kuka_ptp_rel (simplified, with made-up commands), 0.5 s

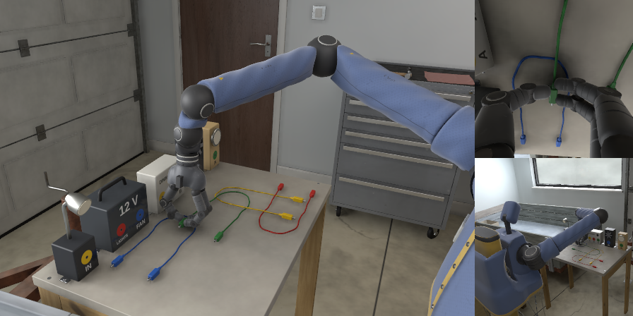R joints 111 22 -110 92 -69 22 -25, 823 -18 19, -1 15 -99, -99 -10 0, 5, tips 0 -16 158, 15 10 159, -15 14 159. Torso joints 473. Base. Camera 254 779 667, 41 -81 -42, -89 -46 2

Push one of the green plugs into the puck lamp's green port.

PTP_REL {A1 7.89, A2 7.39, A3 4.29, A4 13.44, A5 0.01, A6 -14.64, A7 20.00}
GRIP(0.0)
SET_thumb({thumb_x 0.0, thumb_y -3.1, thumb_z 3.1})
SET_index({index_x 0.0, index_y 3.6, index_z 2.7})
SET_middle({middle_x 0.0, middle_y 2.0, middle_z 2.1})
SET_torso({t1 -1.6})
